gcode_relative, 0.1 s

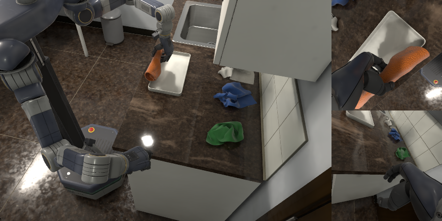R 507 -331 1003, 4 8 -100, 57 82 9, 49, tips 15 15 124, 24 79 125, 7 79 125, -10 40 66, -22 39 60. L 425 254 1006, -59 9 -81, -80 12 59, 23, tips 16 -28 125, 21 -65 126, 4 -66 126, -12 -61 122, -28 -62 109. Base. Camera 658 -655 1761, -11 61 -79, 97 23 3

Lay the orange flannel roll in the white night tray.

T1 G91 G1 X0.0 Y0.0 Z0.0 A0.0 B0.0 C0.0 S49.7
T2 G91 G1 X9.7 Y0.4 Z-0.4 A0.0 B0.1 C1.1 S7.7
